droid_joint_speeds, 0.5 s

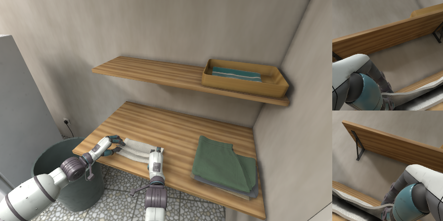R joints 17 16 -15 104 18 -5 5, 707 -101 821, 74 34 -59, 60 8 80, 0, tips 21 47 154, 30 68 155, 6 66 155. L joints 17 19 -17 103 7 -3 18, 704 104 821, 74 -35 -58, -59 9 -81, 0, tips 21 -48 153, 30 -69 155, 6 -66 154. Torso joints 501. Base. Camera 200 -332 1504, 78 26 -57, 33 -94 2

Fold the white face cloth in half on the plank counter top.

[0.01, 0.00, 0.00, 0.01, 0.00, -0.02, 0.00, 0.81, -0.001, -0.028, -0.001, 0.000, 0.028, -0.001, 0.000, 0.026, 0.000, 0.01, 0.00, 0.00, 0.01, 0.00, -0.02, 0.00, 0.81, -0.001, 0.024, 0.001, 0.000, -0.023, 0.000, 0.000, -0.022, 0.001, 0.000, 0.000, 0.000, 0.000]
